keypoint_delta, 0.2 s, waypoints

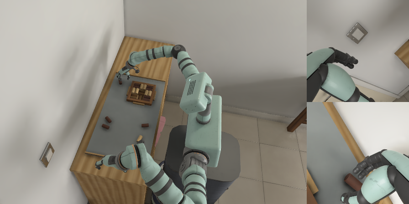R -121 1299 1183, 9 100 0, -99 9 -14, 39, tips 13 13 105, 18 65 106, 4 65 105. L -98 912 366, 0 100 0, 98 0 -18, 81, tips 13 10 103, 18 -89 104, 3 -90 105. Base. Camera 1367, 5 80 60, 100 -7 0

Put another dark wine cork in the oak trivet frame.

R481513516488505504479496495t500499500m500501500 L500500500 B500500500
